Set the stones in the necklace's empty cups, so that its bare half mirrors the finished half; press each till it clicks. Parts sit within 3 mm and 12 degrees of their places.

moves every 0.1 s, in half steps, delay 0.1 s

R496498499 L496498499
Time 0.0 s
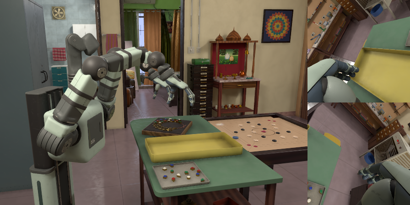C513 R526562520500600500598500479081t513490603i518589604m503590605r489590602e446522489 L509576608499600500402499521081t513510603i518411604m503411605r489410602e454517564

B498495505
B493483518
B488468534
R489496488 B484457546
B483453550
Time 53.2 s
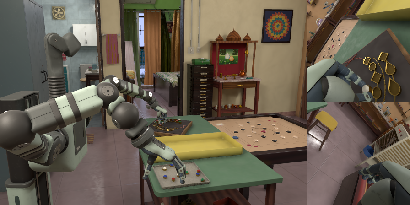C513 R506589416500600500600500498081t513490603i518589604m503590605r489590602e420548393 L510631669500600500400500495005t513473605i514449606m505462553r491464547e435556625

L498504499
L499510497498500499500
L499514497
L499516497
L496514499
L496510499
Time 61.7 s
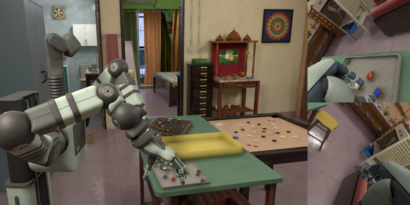C513 R506589415500600500600500498081t513490603i518589604m503590605r489590602e420548393 L509636518500600500408500539013t513479605i513443606m505463562r491466555e457529556

L498514499
L497522501
L497526501
L497526501
L499522502
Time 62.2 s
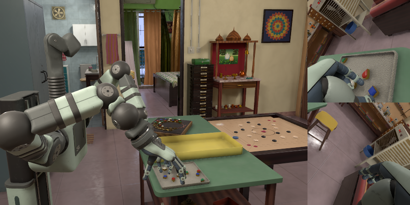C513 R506589415500600500600500498081t513490603i518589604m503590605r489590602e420548393 L509641518500600500408500539013t513479605i513443606m505463562r491466555e461533554

L497516501
L497510501
hold
L499502504
hold
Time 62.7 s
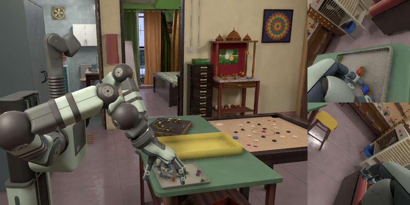C513 R506589415500600500600500498081t513490603i518589604m503590605r489590602e420548393 L509644518500600500408500539013t513479605i513443606m505463562r491466555e462535554

hold
hold
Lt500495500i500505500
Lt500494500i501506500
L497500501t500494500i501507500
Lt500494500i501507500
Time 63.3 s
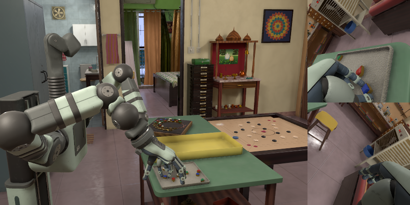C513 R506589415500600500600500498081t513490603i518589604m503590605r489590602e420548393 L509645518500600500408500539007t513475605i513447606m505463562r491466555e462535554

Lt500498499i500504499
Lt500495498i500506498
Lt500490496i501510496m500500497r500500497
Lt501490497i502508497
L499494502501498498500t501490497i501509497
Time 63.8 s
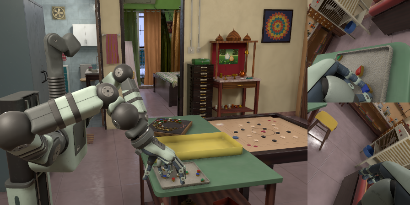C513 R506589415500600500600500498081t513490603i518589604m503590605r489590602e420548393 L509645518500600500408500539004t512473604i513450605m506463560r492466553e462535554

L499488502m500500497r500500498
L498472506498494499500r500500498
L496456511498490499500
L499442529500488500500m500500497r500500498
L500434557500486500500
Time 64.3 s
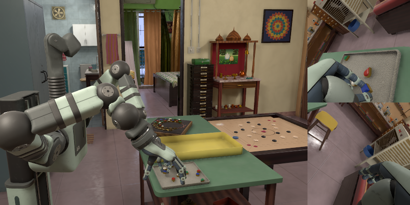C513 R506589415500600500600500498081t513490603i518589604m503590605r489590602e420548393 L509636521500600500405500533004t513473604i513449605m506463557r492466551e456529556

L502442585500484500500t501491498r500499498
L502458610500482500500m500500498r500499498
L504476623500482500500
L503490627500482500500
L503498627500482500500m500499498r500499499
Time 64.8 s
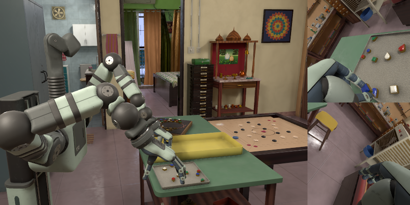C513 R506589415500600500600500498081t513490603i518589604m503590605r489590602e420548393 L510627549500600500401501517004t513473605i513449605m506463554r492465548e447523575

L503500627500482500500
L505500628500482500500
L505500628500482500500
L503500627502484501500
L503498627503484499500
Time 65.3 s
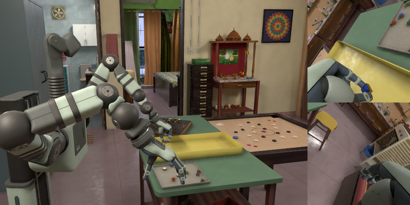C513 R506589415500600500600500498081t513490603i518589604m503590605r489590602e420548393 L512627579500600499400500502005t513473605i513449605m506462552r491464547e441525591

L503498627501482498500
L503498627500482500500e481524553
L503500627500482500500e485526548
L503500627502482501500e491528539
L503498625502482501500
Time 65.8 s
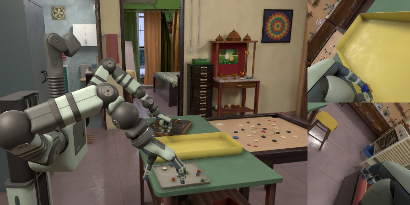C513 R506589416500600500600500498081t513490603i518589604m503590605r489590602e420548393 L513627617500600499401500484005t513473605i513449605m506462552r491464547e434533608

L503498625500482500500
L501500625500484500500
L501502626502484501500
L502502616503482499500
L501504601501482498500
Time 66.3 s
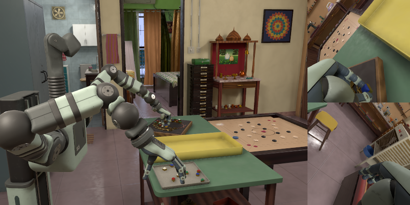C513 R506589416500600500600500498081t513490603i518589604m503590605r489590602e420548393 L514627647500600500404499470005t513473605i513449605m506462552r491464547e435540614

L501508580500484500500
L500510559500486500500
L501510536503490499500
L499508516503494499500
L498504506
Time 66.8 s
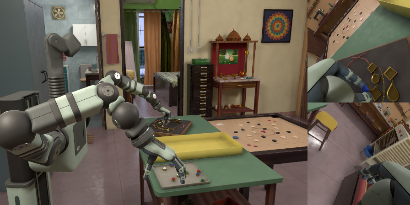C513 R506589416500600500600500498081t513490603i518589604m503590605r489590602e420548393 L515630664500600500409500459005t513473605i513449605m506462552r491464547e439549619

hold
hold
L499498497
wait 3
L497498495
hold
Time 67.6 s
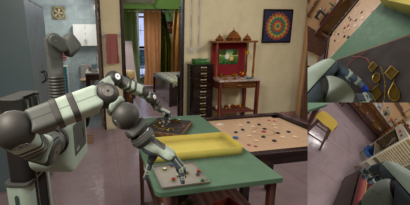C513 R506589416500600500600500498081t513490603i518589604m503590605r489590602e420548393 L515631664500600500409500458005t513473605i513449605m506462552r491464547e439549619

hold
hold
L498504499500498500500
L498510499
L498514499498496499500
L498516499
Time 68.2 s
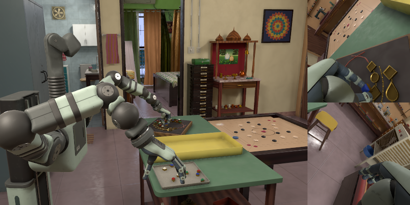C513 R506589416500600500600500498081t513490603i518589604m503590605r489590602e420548393 L515632664500600500410500457005t513473605i513449605m506462552r491464547e440550620

L498514499500498500500
L498510499
L498506499
L498504499
L498504499
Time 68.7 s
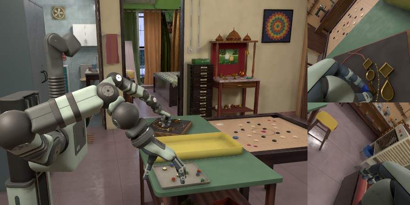C513 R506589416500600500600500498081t513490603i518589604m503590605r489590602e420548393 L515636664500600499410500456005t513473605i513449605m506462552r491464547e441552620

hold
L498502499
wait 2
Lt501493498i501507498
Lt500498499i500502499
Lt500501500i500499500
hold
Lt500501500i500499500
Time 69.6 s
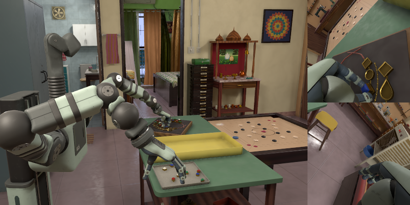C513 R506589416500600500600500498081t513490603i518589604m503590605r489590602e420548393 L515637664500600499410500456007t512474605i513448606m506462552r491464547e441552620

Lt500501500i500499500
Lt500503500i499497500
Lt500506500i499494500m500501502r500501502
Lt501505500i500495500m500501504r500501504
Lt500502500i500497500m500501507r500502505
L499496497m500501507r500501505
L499490497t500499500m499500505r500501504
